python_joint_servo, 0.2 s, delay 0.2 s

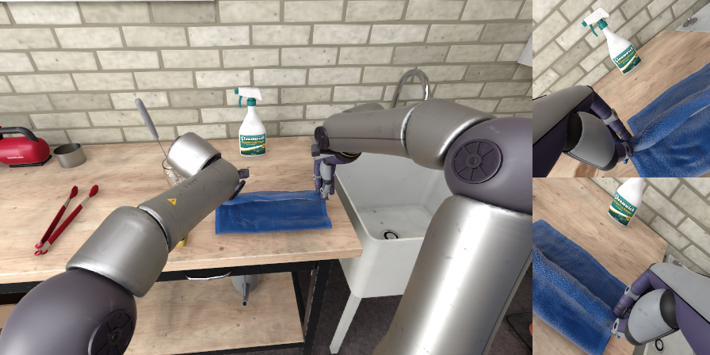R joints 22 4 105 -27 38 18, 404 -511 105, -13 12 -98, 88 -45 -17, 1, tips 16 43 137, 23 60 138, 6 61 138, -12 54 134. L joints -52 60 60 -40 39 40, 555 -278 107, 9 -5 -99, -84 53 -11, 0, tips 17 -41 137, 23 -59 139, 5 -57 138, -12 -53 134. Camera 41 -52 560, 65 -48 -58, -59 -80 0
right.servo_j([0.381, 0.062, 1.834, -0.467, 0.663, 0.315])
right.gripper.move(0.001)
right.move_thumb(0.016, 0.043, 0.137)
right.move_index(0.023, 0.060, 0.138)
right.move_middle(0.006, 0.061, 0.138)
right.move_ring(-0.012, 0.054, 0.134)
left.servo_j([-0.899, 1.047, 1.051, -0.691, 0.678, 0.694])
left.gripper.move(0.000)
left.move_thumb(0.017, -0.041, 0.137)
left.move_index(0.023, -0.059, 0.139)
left.move_middle(0.005, -0.057, 0.138)
left.move_ring(-0.012, -0.053, 0.134)

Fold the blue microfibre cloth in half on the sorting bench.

right.servo_j([0.451, 0.196, 1.739, -0.359, 0.533, 0.124])
right.gripper.move(0.000)
right.move_thumb(0.020, 0.072, 0.125)
right.move_index(0.021, 0.044, 0.131)
right.move_middle(0.005, 0.051, 0.134)
left.servo_j([-0.859, 1.202, 0.892, -0.755, 0.599, 0.711])
left.move_thumb(0.020, -0.070, 0.125)
left.move_index(0.022, -0.042, 0.131)
left.move_middle(0.005, -0.048, 0.134)
